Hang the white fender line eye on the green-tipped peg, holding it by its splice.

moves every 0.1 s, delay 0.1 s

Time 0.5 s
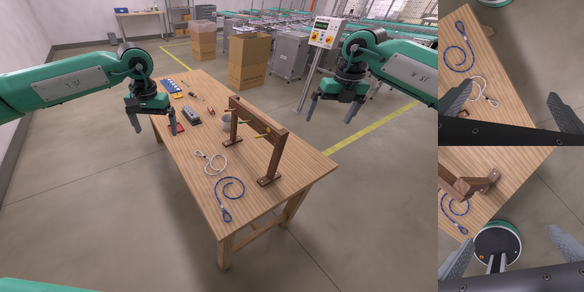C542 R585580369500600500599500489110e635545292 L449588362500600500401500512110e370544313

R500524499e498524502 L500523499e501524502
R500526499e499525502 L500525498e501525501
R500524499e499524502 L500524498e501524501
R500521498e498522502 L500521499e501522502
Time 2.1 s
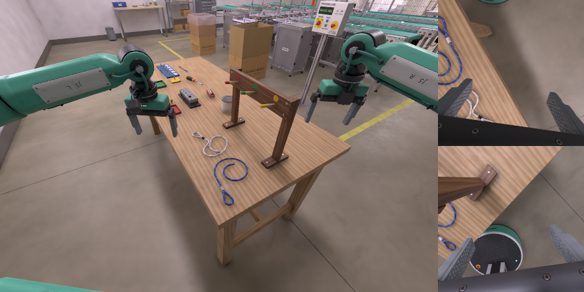C542 R585582369500600500599500489110e635545292 L449589362500600500401500512110e370545313

R500521499e498524502 L500522499e501524502
R500520499e498522502 L500521499e501522501
R499520499e498522502 L500520499e501522501
R499520498e498523502 L500519498e502523501
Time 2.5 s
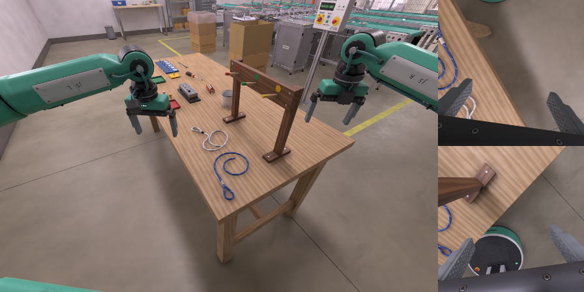C542 R585582370500600500599500489110e635545292 L448589362500600500401500512110e370545313

R500516499e498521502 L500516499e502521502
R500510499e498515502 L500511499e502515501
R500506499 L500506499
hold
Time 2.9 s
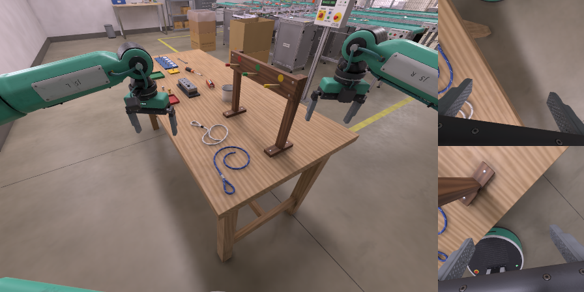C542 R585580370500600500599500489110e634544292 L449587362500600500401501512110e370544313

hold
hold
hold
hold
L500500499500486500460
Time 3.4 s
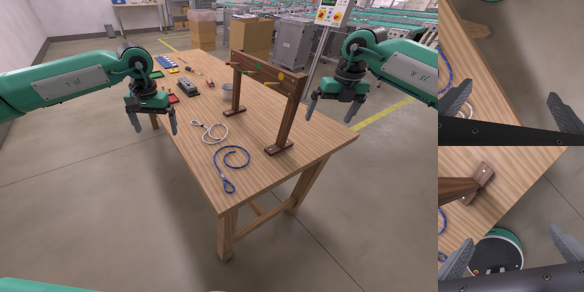C542 R585580370500600500599500489110e634544292 L449587362500600500401500512110e370544313

L500499499500471500460
L500499499500459500460
L500499499500452500460
L500500498500448500467e501495500
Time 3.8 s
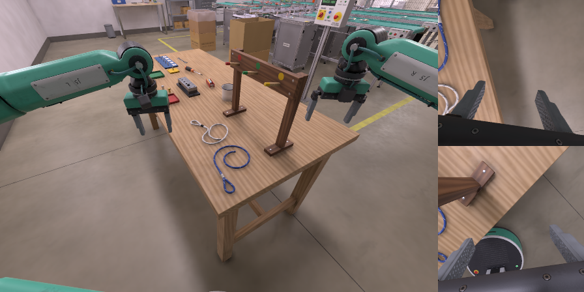C542 R585580370500600500599500489110e634544292 L449587362500600500403500475067e370543313

L500499499500445500500
L500499499501444500500
L500499499500444501500
L500499499500444500500e502493500
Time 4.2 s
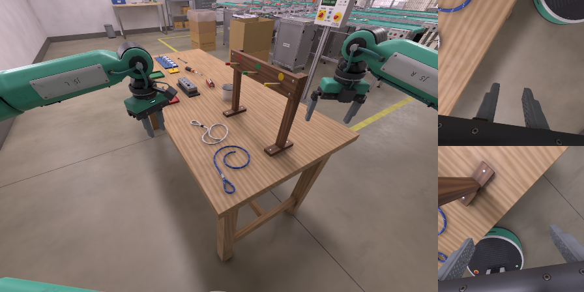C542 R585580370500600500599500489110e634544292 L449588362500600500449500414034e370542313

L500499499500444500500
L499499498500444500500
L500499499500446500500
L500500499500449500500
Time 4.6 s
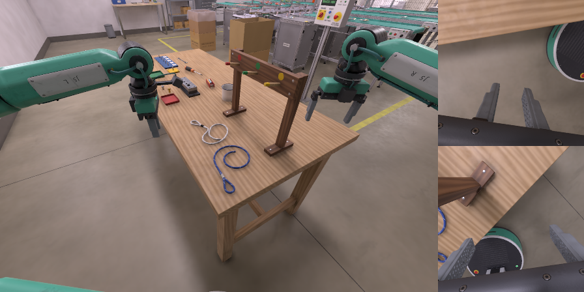C542 R585580370500600500599500489110e634544292 L448587362500600499528499404034e370540312

L501500500501454501500e502495501
L502501505503466501500
L505502512506476501500
L508505521507482501500
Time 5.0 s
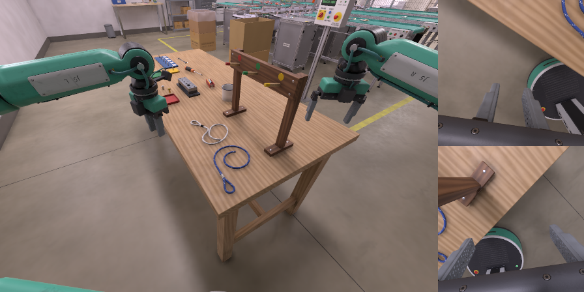C542 R585580370500600500599500489110e634544292 L449588363500600501581501441034e371538312

R500499499 L511507527507483501500
L514509532507482501500
L515510535507482500500e526499519
L515510536506483500500
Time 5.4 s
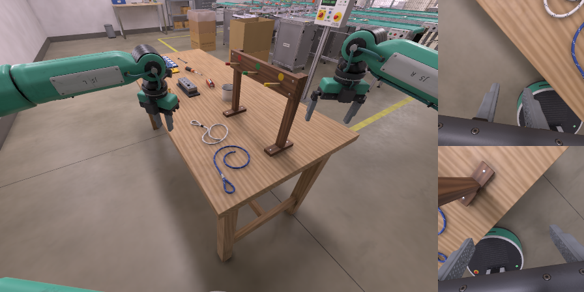C542 R585580370500600500599500489110e634544292 L453591374497599510593507465034e377538318

L515509536506483501500
L515510535506482501500
L515511536507482500500
L515511536506482500500
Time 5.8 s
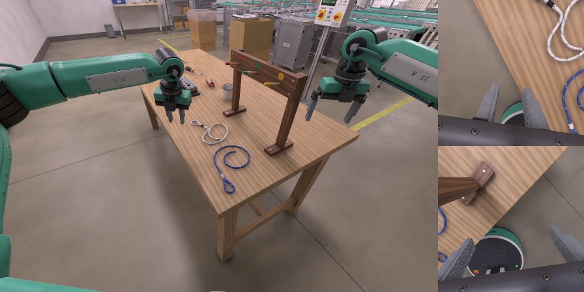C542 R585580369500600500599500489110e634544292 L460595390492598516599509491034e389538325

L514511535506482500500
L514512534506482500500
L514513534505482500500
L514514534505482500500
